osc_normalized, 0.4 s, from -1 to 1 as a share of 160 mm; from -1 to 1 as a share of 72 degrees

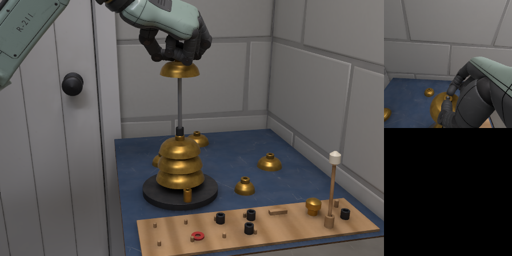R 594 -5 273, 23 47 -85, 94 -35 6, 3, tips 24 41 129, 24 72 131, 8 54 75, -14 52 68. Base. Camera 410 -749 400, 26 91 -32, 96 -27 0

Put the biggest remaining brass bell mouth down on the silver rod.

[0.000, -0.005, -0.089, 0.000, 0.000, 0.000, 1.00, 0.000, 0.000, 0.000, 0.000, 0.000, 0.000, 0.000, 0.000, 0.000, 0.000, 0.000, 0.000, 0.000, 0.000, 0.000]
